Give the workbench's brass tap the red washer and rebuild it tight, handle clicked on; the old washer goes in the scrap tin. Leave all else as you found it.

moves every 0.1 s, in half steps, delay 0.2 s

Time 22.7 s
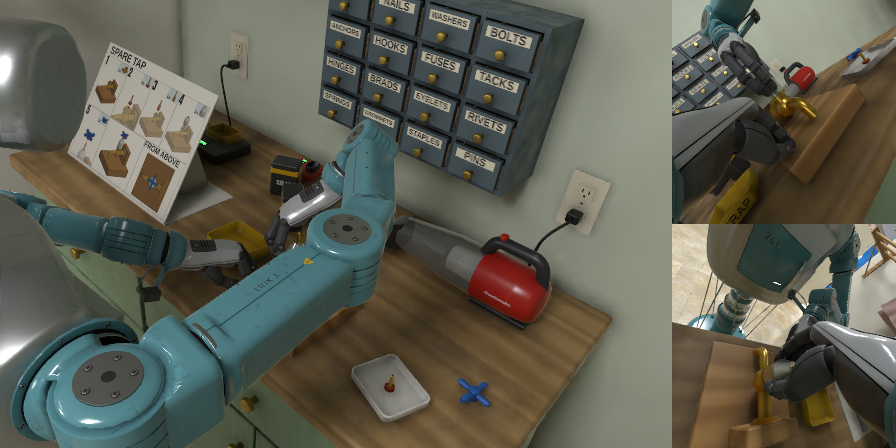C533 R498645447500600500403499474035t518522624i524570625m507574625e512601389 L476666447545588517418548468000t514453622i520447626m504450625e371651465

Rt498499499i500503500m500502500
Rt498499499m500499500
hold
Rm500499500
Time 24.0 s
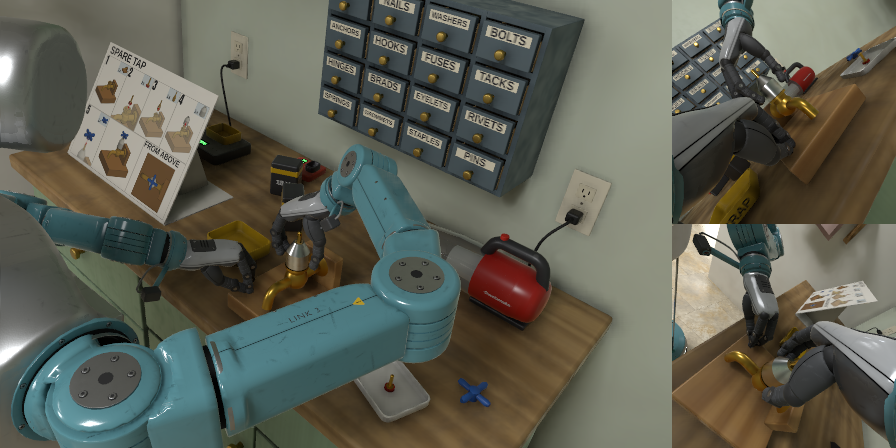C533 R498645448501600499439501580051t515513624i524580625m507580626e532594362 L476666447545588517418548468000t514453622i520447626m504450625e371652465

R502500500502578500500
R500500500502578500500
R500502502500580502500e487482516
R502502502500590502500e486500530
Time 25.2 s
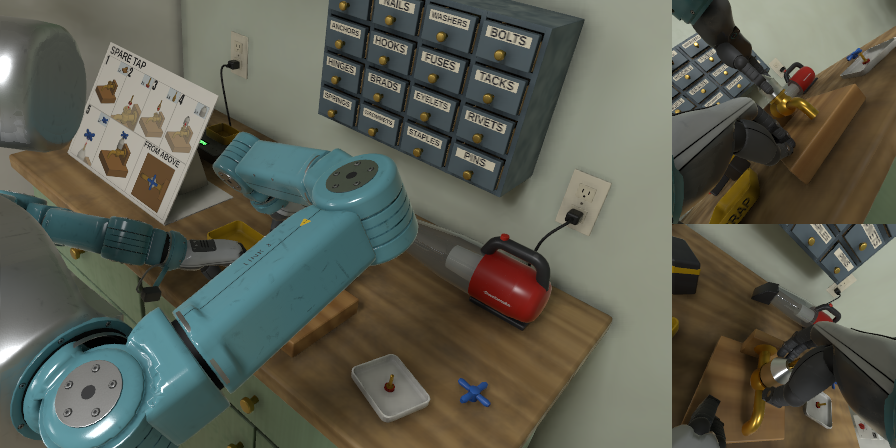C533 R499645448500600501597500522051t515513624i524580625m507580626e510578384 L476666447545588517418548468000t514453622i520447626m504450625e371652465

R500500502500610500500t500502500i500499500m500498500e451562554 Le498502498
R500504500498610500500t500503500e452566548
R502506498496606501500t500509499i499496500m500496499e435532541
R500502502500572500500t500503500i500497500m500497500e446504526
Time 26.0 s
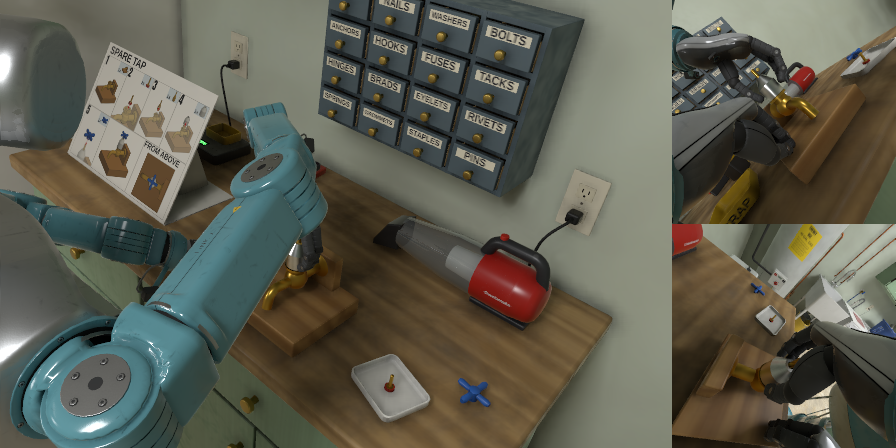C533 R498645447500600500552500415041t515520624i524576625m507576625e492588399 L476666447545588517418548468000t514453622i520447626m504451625e370651465

R502502502
Ri500496500m500495500
Ri500496500m500496500
Ri500496500m500496500
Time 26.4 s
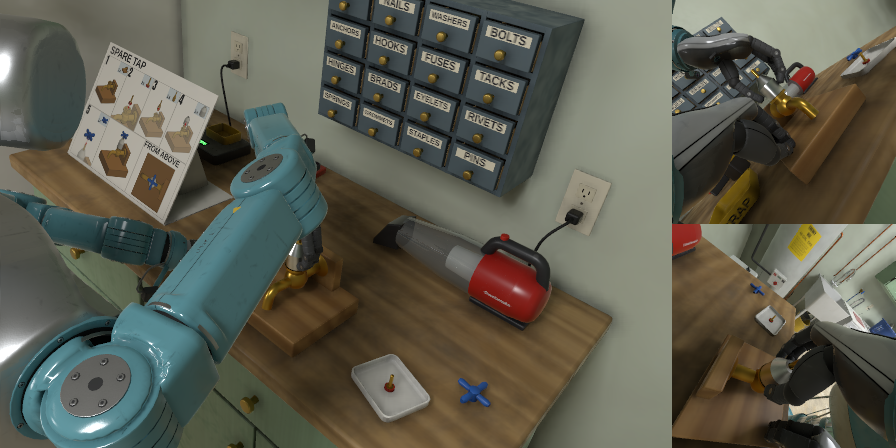C533 R498645447500600500553500415038t515518624i524571625m507571625e492588399 L476666447545588517418548468000t514453622i520447626m504451625e370651465

Ri500496500m499500500
Rt500504500i500499500m500499500
Rt500510499i500497499m500496499
Rt501516497i499494498m500493497
Rm500493498
Rt501515497i499492498m500491497
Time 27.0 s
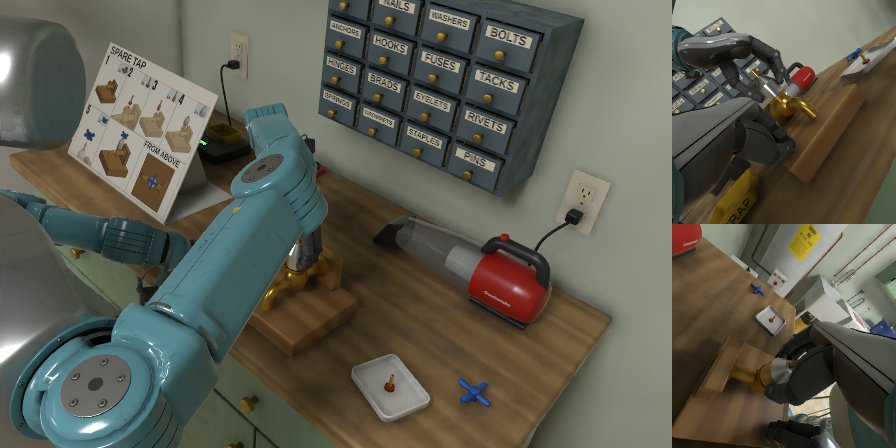C533 R498645447500600500553500415033t515521624i524570625m506569625e492588399 L476666447545588517418548468000t514453622i520447626m504451625e370651465

hold
Ri499491498
Rt501515497
Rt501516497
hold
Rm499491497
R501502504t502517496
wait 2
R502504502498458500500e527494487
R502504502498414502500e560498473
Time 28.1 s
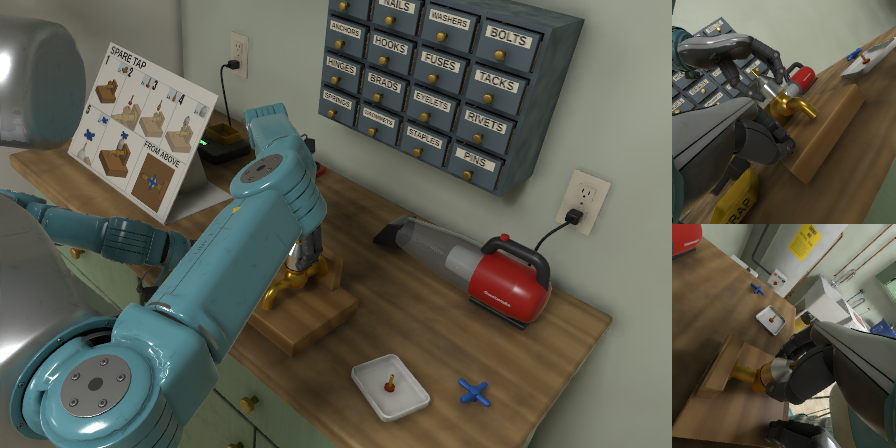C533 R498645448500600500553500415032t515522624i524569625m506569625e491589399 L476666447545588517418548468000t514453622i520447626m504451625e370651465

R501502504500396502500
R501502504502394500500e562466451
R501502504502394500500
R502502502500394502500
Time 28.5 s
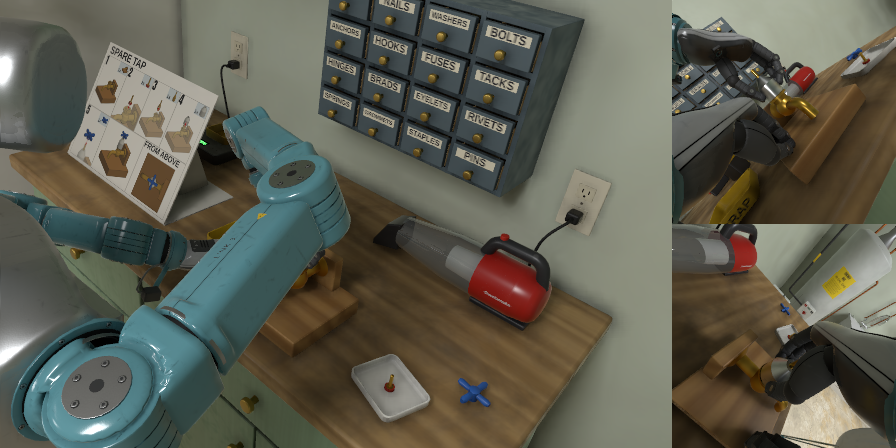C533 R498645448500600500591500458032t516522624i524569625m506569625e504585392 L476666447545588517418548468000t514453622i520447626m504451625e371651465

R502502502498394502500
R500502502500394500500
R500502502500396500500e562500428
R500502502500396502500
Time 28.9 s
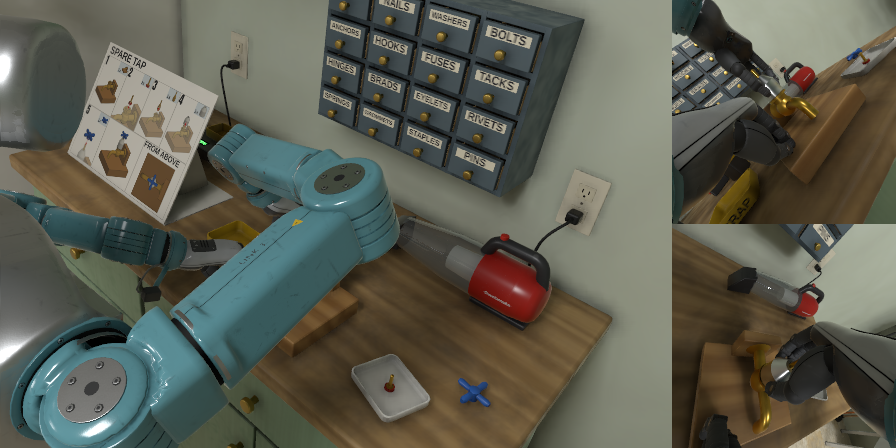C533 R498645448500600500590500544032t516522624i524569625m506569625e517581379 L476666447545588517418548468000t514453622i520447626m504451625e371651465

R500502502498394502500e552514428
R500502502500396502500
R500502502500402500500
R500502500500408502500
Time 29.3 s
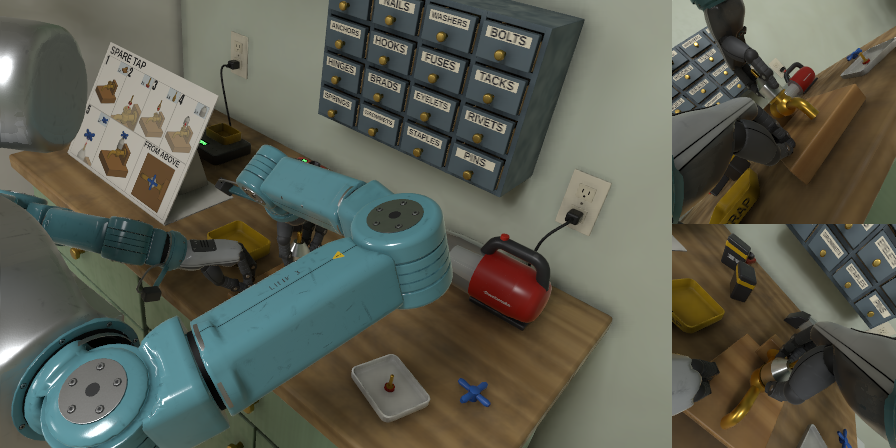C533 R498645448501600499543500590032t516522624i524569625m506569625e528584364 L476666447545588517418548468000t514453622i520447626m504451625e371651465

R500502500500412502500t500516496e516528481
R500502502500414502500
R500502502500414500500e506564513
R502504500500408500500e498584530
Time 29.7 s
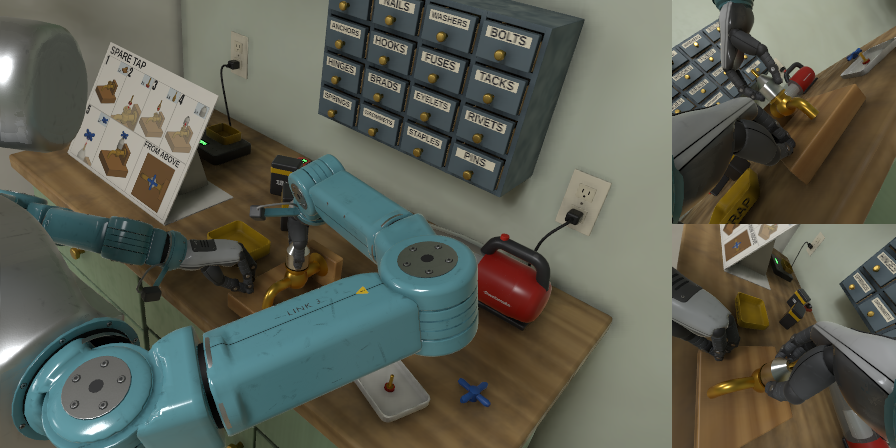C533 R498645448500600500478500598032t516522624i524569625m506569625e532590359 L476666447545588517418548468000t514453622i520447626m504451625e371651465

R502504500500402500500
R502504500498398500500
R502502500500402500500t500512498i499493499m500493498
R502502500500436500500t500504500i500498500m500498500
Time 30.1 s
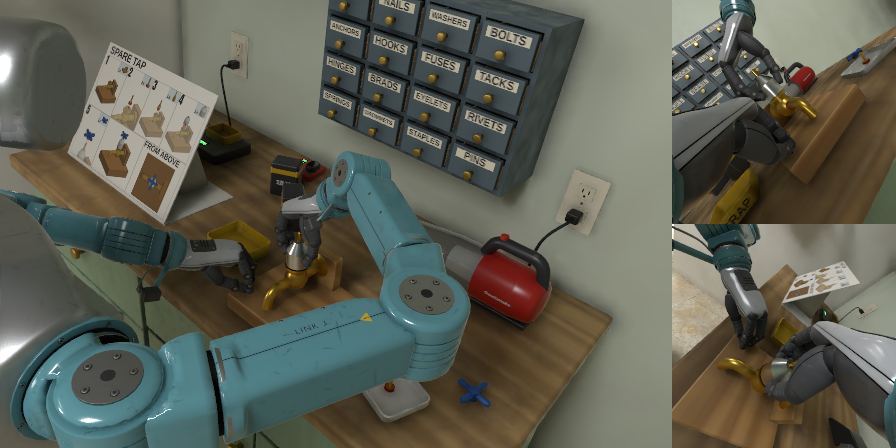C533 R498645448500600500421500562032t516522624i524569625m506569625e529604368 L476666447545588517418548468000t514453622i520447626m504451625e371651465

Rt500499500i500501500m500501500
Rt500499500i500502500
Rt500499500i500502500m500502500
Rt500498500i500502500m500502500
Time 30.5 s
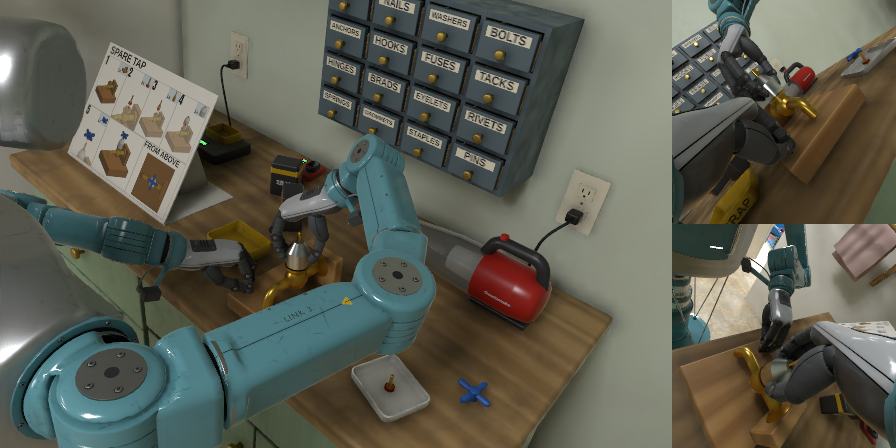C533 R498645448499600500404499529035t515521624i524571625m506570625e525605375 L476666447545588517418548468000t514453622i520447626m504451625e371651465

R502502502t500497500i500503500m500503500
hold
R502502502500498500500t500499500i500502500m500503500
Ri500502500m500503500
R500500502500508500500t500499500i500503500m500504500
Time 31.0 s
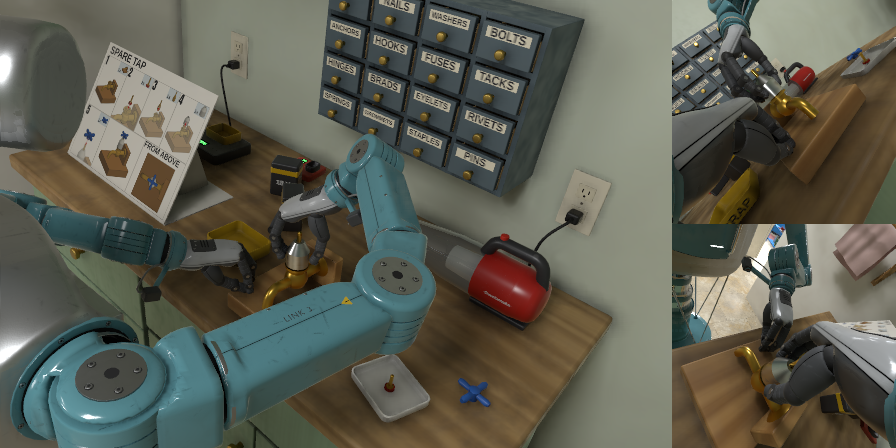C533 R498645448500600500404500528042t515518624i524574625m506574625e525605375 L476666447545588517418548468000t514453622i520447626m504451625e371651465

R502502502500548500500t500496500i500505500m501505500e528492460
R504502503500586500500
R502500500500600500500i500503500
R500500500502598500500m500501500
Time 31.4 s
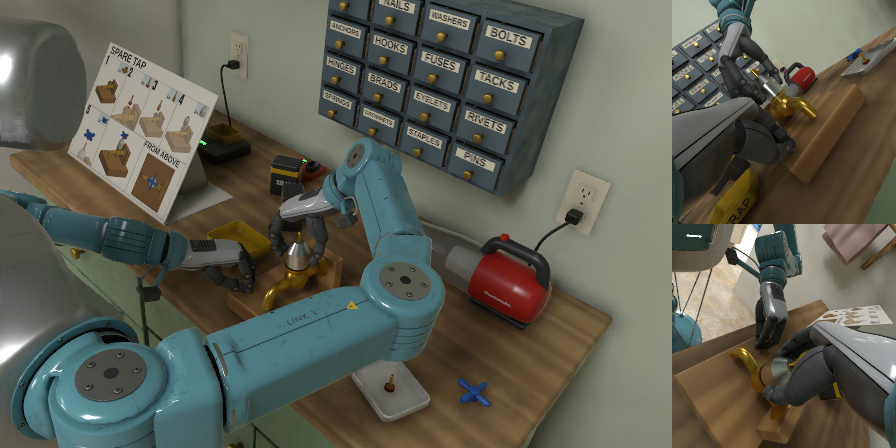C533 R499645448501600500418501557049t515515624i524579625m506579625e530603367 L476666447545588517418548468000t514453622i520447626m504451625e371651465

R500500502502594500500e514452460
R500500502502590502500
R500500502502588502500e496468497
R502502500500592502500
